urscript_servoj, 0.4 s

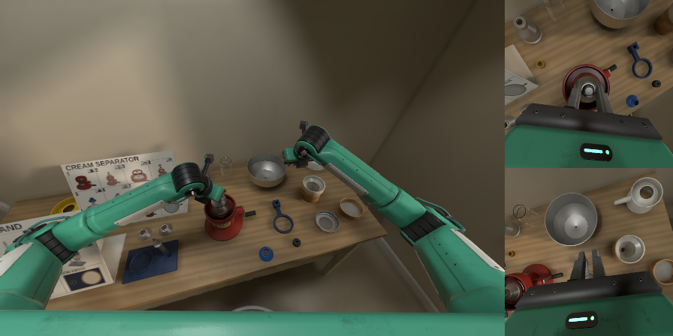R joints 50 32 -51 106 -140 90 43, 657 -156 258, 48 8 -88, 16 -99 0, 13. L joints 44 41 -59 123 -136 85 41, 528 131 210, 39 -20 -90, -44 -90 1, 27. Torso joints 750. Base. Camera 137 1 762, 70 0 -72, 1 -100 0
servoj([0.8752, 0.5659, -0.8820, 1.8462, -2.4472, 1.5756, 0.7436]) # right
rq_move(224) # right
servoj([0.7760, 0.7204, -1.0307, 2.1467, -2.3778, 1.4842, 0.7137]) # left
rq_move(192) # left
set_torso([0.750])
set_base([0.000, 0.000, 0.0000])

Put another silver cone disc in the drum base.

servoj([0.7290, 0.7209, -1.0561, 2.1129, -2.4337, 1.4227, 0.7028]) # left
rq_move(217) # left
set_base([0.000, 0.000, -0.0001])
